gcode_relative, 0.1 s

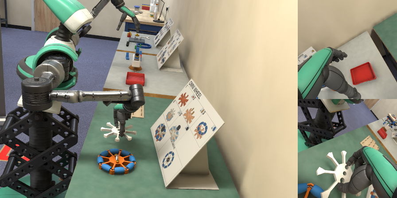R 321 -406 81, 0 4 -100, -22 97 4, 35, tips 15 8 124, 15 72 125, 6 45 63, -10 43 56, -22 42 51. L 420 328 348, 0 0 -100, -100 0 0, 96, tips 15 12 123, 21 -106 124, 4 -106 125, -13 -107 122, -28 -104 102. Base. Camera 171 -1469 663, 22 90 -38, 97 -18 13

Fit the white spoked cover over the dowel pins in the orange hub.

T1 G91 G1 X-2.9 Y-23.8 Z0.1 A0.0 B0.1 C-1.8 S20.2
